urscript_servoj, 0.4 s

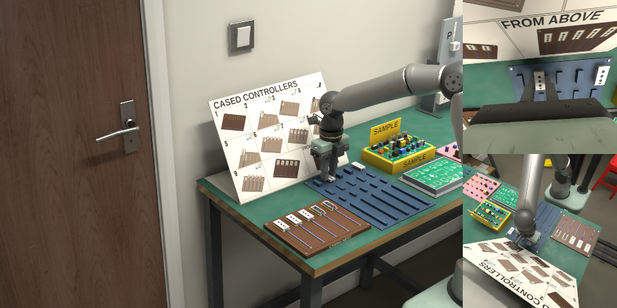R joints 20 24 34 98 -15 62 19, 542 57 23, 0 0 -100, 1 -100 0, 20. Torso joints 283. Camera -548 1130 857, 74 -50 -45, -56 -83 -2
servoj([0.3489, 0.4276, 0.5983, 1.7132, -0.2693, 1.0834, 0.3297])
rq_move(209)
set_torso([0.283])

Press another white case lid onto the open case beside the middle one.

servoj([0.3318, 0.3789, 0.6130, 1.7316, -0.2425, 1.1068, 0.3521])
rq_move(223)
